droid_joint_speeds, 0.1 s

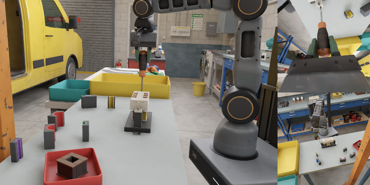R joints 30 -5 102 -11 80 -104, 354 -208 215, -5 -18 -98, 97 -24 0, 32. Torso joints 375. Base. Camera 535 723 298, -17 -96 -22, -98 17 4

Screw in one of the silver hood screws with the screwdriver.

[0.16, 0.04, -0.11, 0.60, 0.24, -0.23, 1.00, 0.000, 0.000, 0.000, 0.00]
